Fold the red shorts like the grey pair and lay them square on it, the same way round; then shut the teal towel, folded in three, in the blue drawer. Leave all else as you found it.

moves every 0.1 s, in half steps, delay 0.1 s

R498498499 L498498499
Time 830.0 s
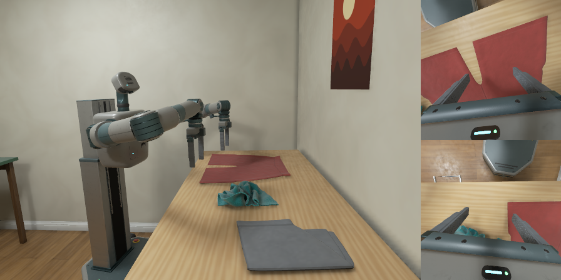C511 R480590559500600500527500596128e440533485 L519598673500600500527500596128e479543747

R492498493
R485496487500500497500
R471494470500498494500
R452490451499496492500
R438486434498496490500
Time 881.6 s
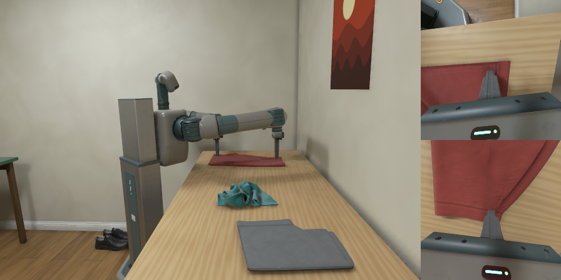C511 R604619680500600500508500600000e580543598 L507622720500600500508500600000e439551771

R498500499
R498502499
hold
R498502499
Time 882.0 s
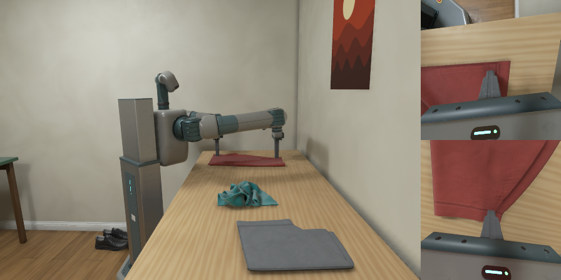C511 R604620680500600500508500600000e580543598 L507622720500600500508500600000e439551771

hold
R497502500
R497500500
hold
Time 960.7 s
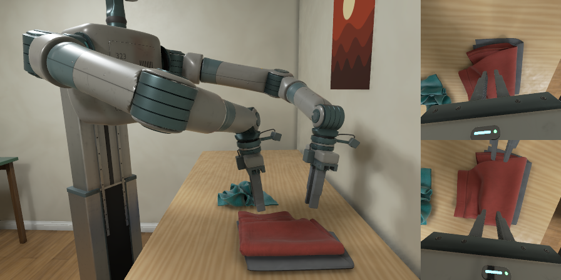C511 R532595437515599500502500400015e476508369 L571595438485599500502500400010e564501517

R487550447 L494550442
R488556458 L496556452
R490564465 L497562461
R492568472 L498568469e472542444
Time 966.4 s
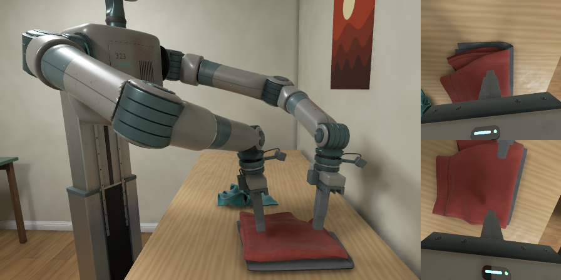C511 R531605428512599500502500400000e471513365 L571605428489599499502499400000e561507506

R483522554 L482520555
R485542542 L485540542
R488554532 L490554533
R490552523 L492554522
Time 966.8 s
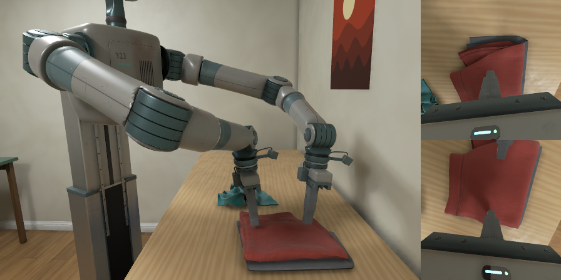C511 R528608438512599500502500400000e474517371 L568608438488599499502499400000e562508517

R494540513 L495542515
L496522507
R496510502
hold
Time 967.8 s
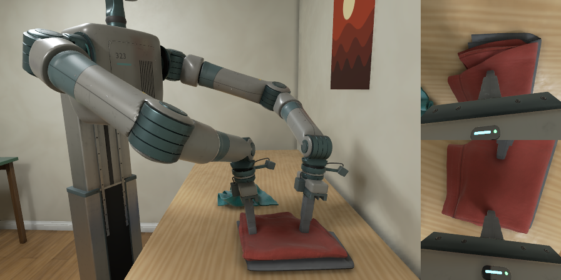C511 R527616442512599500502500400000e474523375 L567616441488599499502499400000e561513518

hold
L497502500
L497502500
hold
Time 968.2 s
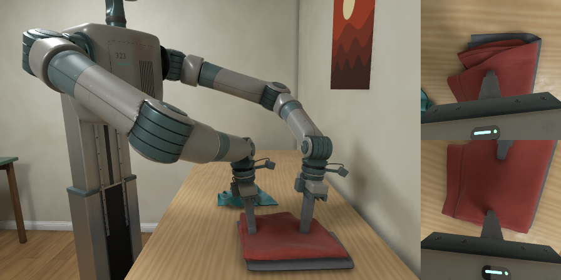C511 R527616442512599500502500400000e474523375 L567617441488599499502499400000e561513518

L497502500
R497502500
hold
hold
R496500499
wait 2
L497488500
L497478503
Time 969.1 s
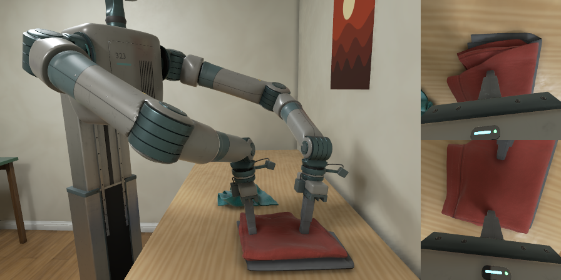C511 R527616442512599500502500400000e474523375 L567617441488599499502499400000e561513518

L500462506
L502452510503502500500
L510460516501502498500
L522476524
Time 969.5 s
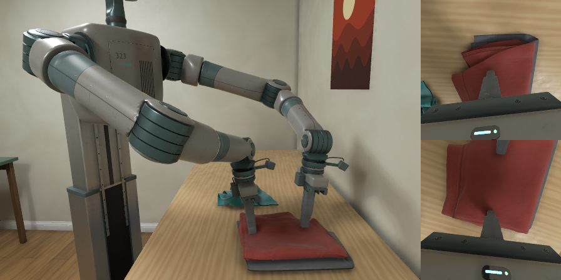C511 R527616442512599500502500400000e474523375 L568611443488599500501500400000e562511520

L539490534500500497500
L551496541501500496500
L548500539501500496500
L538506533500500494500
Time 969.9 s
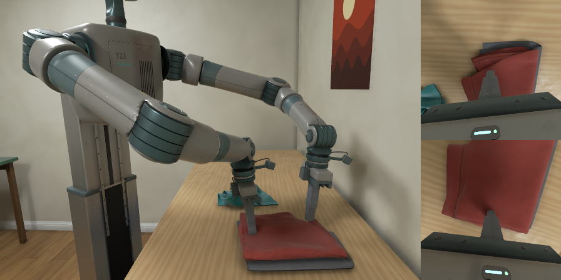C511 R527616442512599500502500400000e474523375 L575610448490600500501500400000e563509524

L525524524500500494500e498508506
L516542519e494518495
L508546512
L502538507
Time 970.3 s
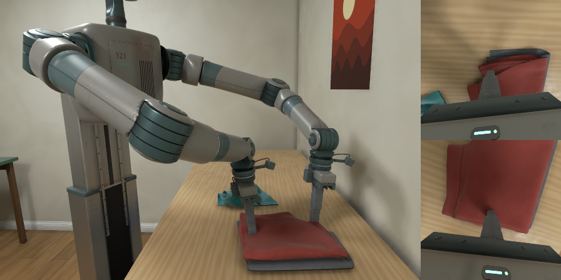C511 R527616442512599500501500400000e474523375 L579614453492600500501500400000e563509527

L499522502
L497508500500500497500
hold
hold
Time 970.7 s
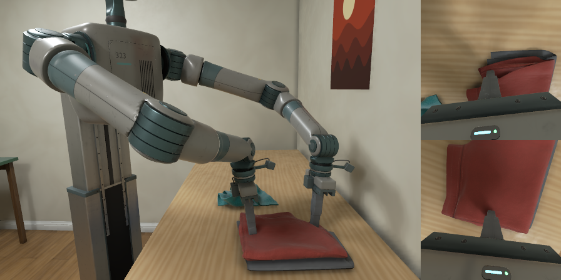C511 R527616442512599500502500400000e473523375 L580618453493600500501500400000e562512526

hold
hold
hold
hold
L497500500
hold
hold
L497500500
hold
L497502500
hold
hold
L497500500
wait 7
L500502500
L504502498
L510500495
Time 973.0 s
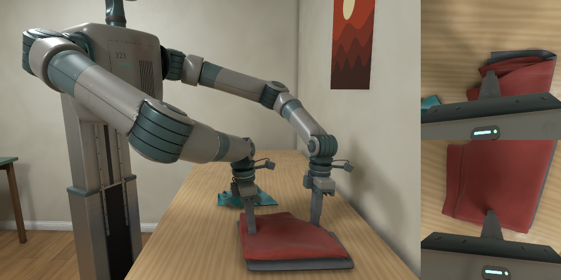C511 R527616442512599500502500400000e474523375 L580618453494600500501500400000e562512526

L515500495
L519502493
L519502493
L521502491
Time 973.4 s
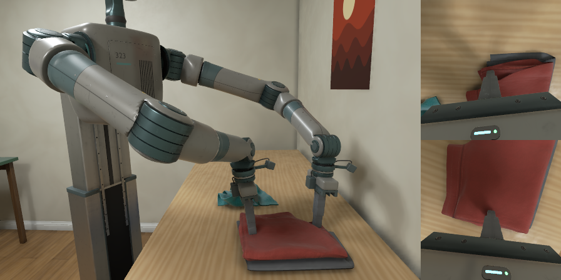C511 R527616442512599500502500400000e474523375 L582618452493600500501500400000e561512524

L521502491
L521502491
L519500493
L515500495
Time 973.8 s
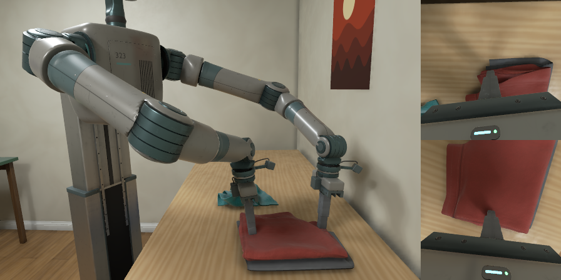C511 R527616442512599500502500400000e474523375 L585619451493600500501500400000e561513522

L511500496
hold
hold
L497500500
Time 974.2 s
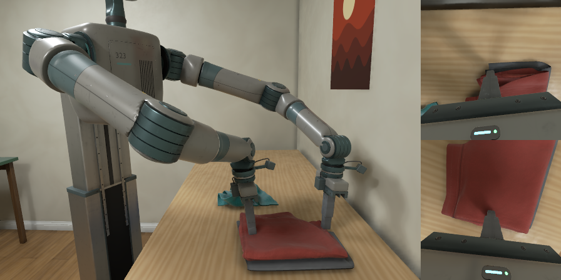C511 R527616442512599500502500400000e474523375 L588619450493600500501500400000e561513520

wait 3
R497494500 L497494500
R497486500 L498486499
R497472500 L498468499
R497458500 L498452499
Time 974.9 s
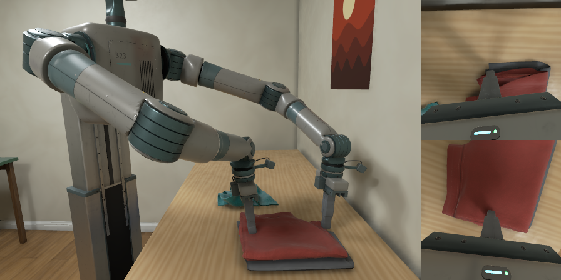C511 R527615442512599500502500400000e474522374 L588618450493600500501500400000e561513520

R497440500 L497432500500498500500
R497430500500498500500 L497424500
R497432497500494500500 L496428499500490500500
R497444497500488500500 L494440498500482500500
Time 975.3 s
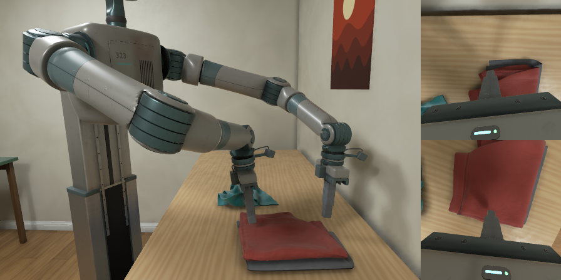C511 R527605442512599500502500400000e475518372 L588607450494600500502500400000e563508524

R498454493499480502500 L491452498503472500500
R495462490497474503500 L487458497501468498500e507476501
R496464483497470503500 L481460497501466498500
R494468479499468504500 L476464498501464498500
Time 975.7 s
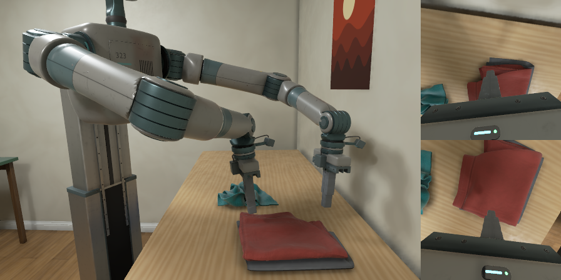C511 R527598441511599501514499401000e476512370 L587599450494600499518500402000e564503526

R494468474499468504500 L471464497501464498500
R493470471499468504500 L467466495501464498500
R494472464497468503500 L463468494501464498500
R494474458497468503500 L459470496501464498500
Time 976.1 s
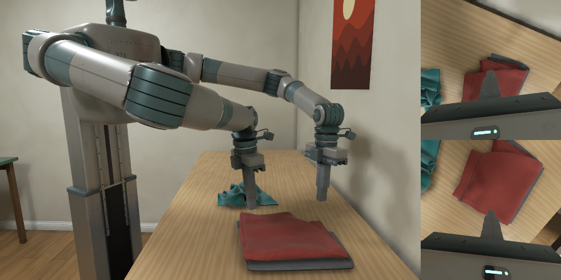C511 R526592436509600502533499405000e475506367 L582594449496600499538501408000e565500528

R493476452497468503500 L453474497501464498500
R495476448497470503500 L447474497501464498500
R494480442499470504500 L441476495501466498500
R494480439499470504500e479466466 L437478493503466500500
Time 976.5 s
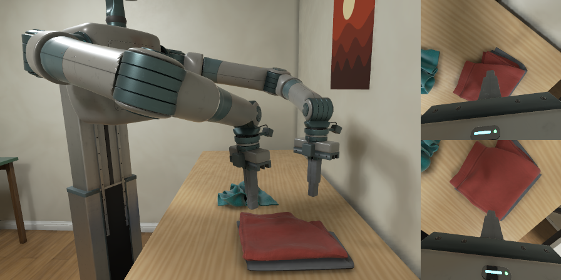C511 R526589428506600501550498413000e473501362 L575589449497600498557500418000e565498531

R493482434497468503500e475470465 L434482494503464500500e502494491
R493484431497468503500e475474468 L431484494503464500500
R493486423497468503500e470480467 L426484494501464498500
R492488420497468503500e467478464 L420486495501464498500
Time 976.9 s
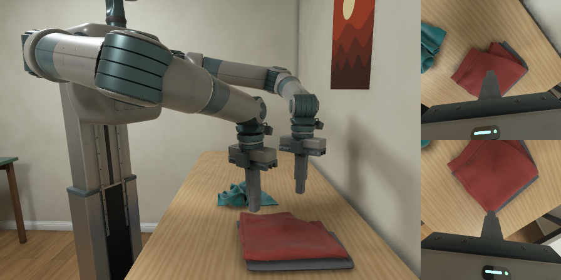C511 R525586417504600501565499424000e468495356 L564586448498600499573501432000e566497531

R492488414497468503500 L416488494501464498500
R492490414497470503500 L414490492501464498500
R493492415499472504500 L417492492501468498500
R494494421499474504500 L421494493501470498500
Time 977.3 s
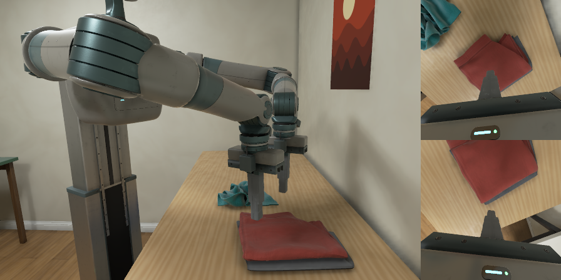C511 R524584402502600501578499438000e462492349 L550584446500600499586500449000e566498529

R496496431499478502500 L432496497503476500500
R496496446499482502500 L443496496502480501500
R497498461499488502500 L459498499500486500500
R497498476499492502500 L472498499500490500500
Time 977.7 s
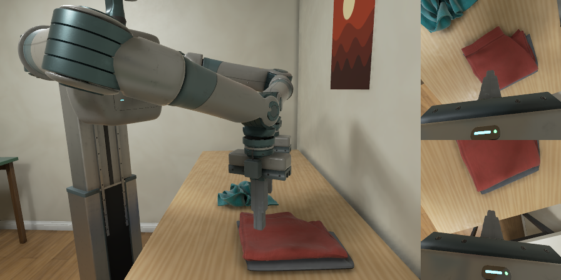C511 R524584391500600501585500448000e457490345 L539584445500600500592500461000e565500525

R498498487
R497498495
hold
hold
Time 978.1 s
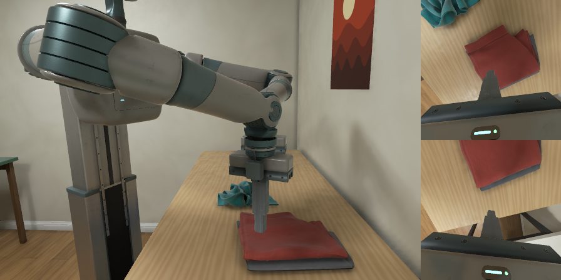C511 R524584388500600500587500450000e456490344 L537584445500600500594500465000e565501524

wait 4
R499498502 L497500503
hold
hold
L499498502 B500501503
B499503511
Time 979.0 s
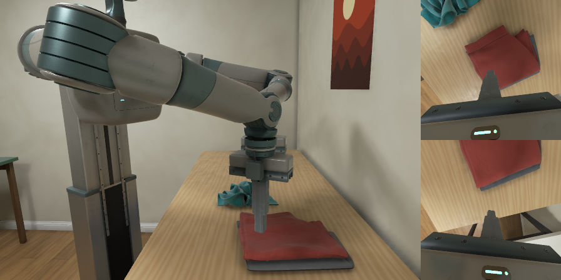C511 R524584388500600500587500450000e456490344 L537584446500600500593500464000e565501524

B497507524
B495511537
B493514549
B492517558
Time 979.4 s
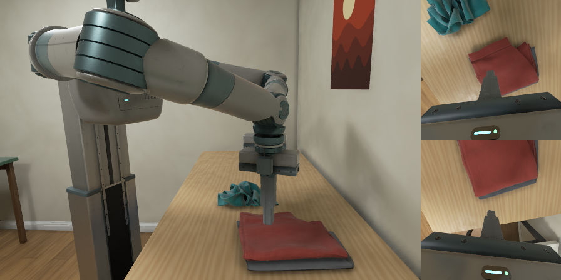C511 R532584401500600501590501457000e466490350 L541584459500600501596500472000e563501536

B490519566
R497498503 B490521573
B489521577
B489522579
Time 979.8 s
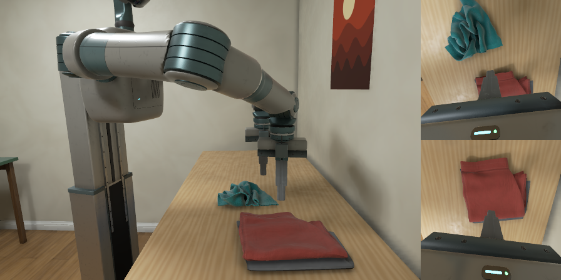C511 R548584436500600500597501476000e492490371 L545584495500600500600500492000e552501572

B488522578
B489522576
B490520571
B491518564
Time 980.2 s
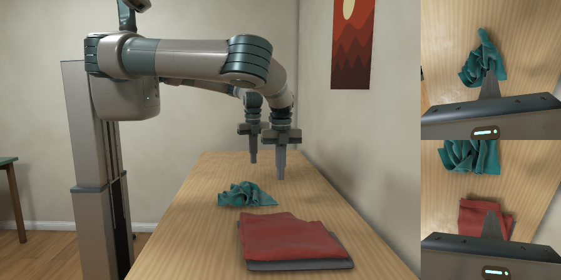C511 R557584479499600500600501498000e517490402 L541584535500600500599500514000e531501612

R498500496501500498500 B493515555
B494512544
B496509532
B497506519
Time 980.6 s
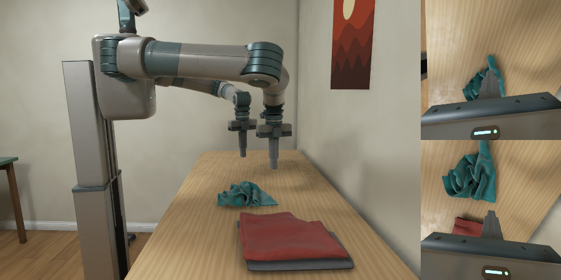C511 R558584507500600500599500514000e531490428 L534584561500600500596500529000e510501638

hold
R500498497
hold
hold
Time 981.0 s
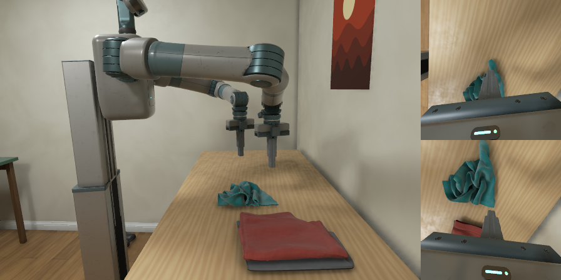C511 R558584511500600500599500516000e533490434 L533584564500600500595500531000e505501642

hold
hold
R496504499500500500536 L497504500500498500540
R495514496 L500514497500498500540
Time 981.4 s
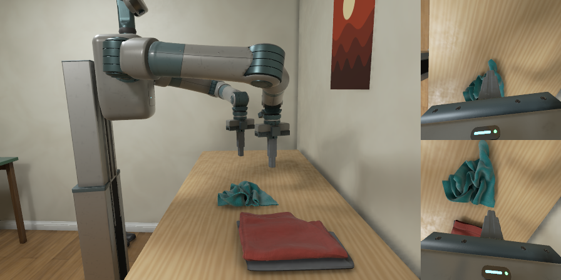C511 R558584511500600500599500516000e533490434 L533584564500600500595500531000e505501642

R494532495 L504530495500494500540
R492544493500498500500 L507546495500492500523
R491556492 L505556497500488500500
R488560492 L505562497500488500500
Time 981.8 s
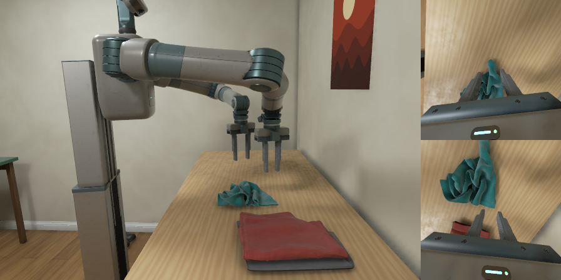C511 R557589510500600500599500516036e533493434 L534590563500600500594500535054e505504641

R490564494500498500500 L503564497498488499500
R491564495 L503564497498488499500
R495564496500498497500 L501564498500488497500
R497564497500498497500 L501564498500490497500
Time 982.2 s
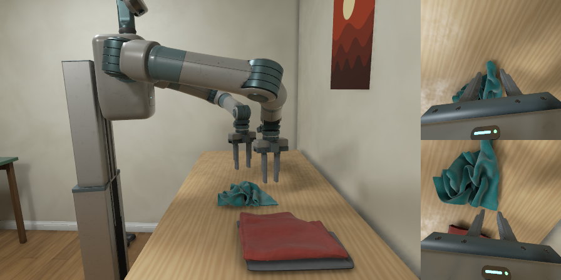C511 R556601509499600500599501517036e532499434 L534601563500600500591500541054e504511639

R497564497 L500564500
R496564499500498500500 L498564499500498500500e496532483
R497560500 L498562499e497532482
R498556499 L498558499e499526483
